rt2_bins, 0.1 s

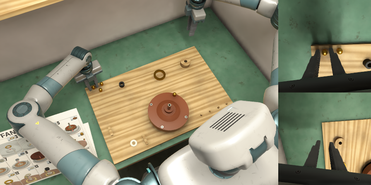R 680 -329 177, 0 0 -100, -98 22 0, 27. L 672 210 32, 0 0 -100, 11 -99 0, 27. Base. Camera 21 214 1128, 42 -16 -89, -41 -91 -3

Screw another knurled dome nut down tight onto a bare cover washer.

0 128 128 128 128 128 128 202 128 128 127 128 128 128 255 128 128 128
